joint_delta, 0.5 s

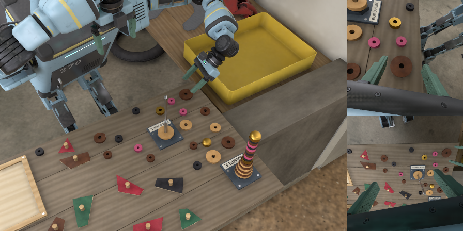R joints 161 8 -79 85 -50 107 -93, 365 18 374, 0 0 -100, 0 100 0, 110. L joints -50 110 70 103 137 -74 90, 433 283 62, -25 -66 -71, -94 34 0, 69. Torso joints 353. Base. Camera 1081 -413 1033, -46 43 -78, 67 74 1

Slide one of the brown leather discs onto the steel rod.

R501500500499500501500500 L492526442506501568472500 B500500500
